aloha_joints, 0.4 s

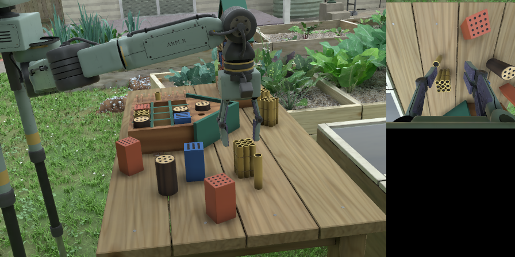R joints 69 103 -85 65 100 -100 -92, 740 -358 145, 0 0 -100, -100 0 0, 59. Torso joints 619. Base. Camera 581 -1193 505, 6 93 -37, 99 -9 -7
[1.196, 1.803, -1.484, 1.139, 1.749, -1.746, -1.599, 0.50, 0.619, 0.000, 0.000, 0.000]

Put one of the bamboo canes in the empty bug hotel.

[1.201, 1.805, -1.482, 1.144, 1.751, -1.748, -1.598, 0.50, 0.619, 0.044, 0.002, 0.000]
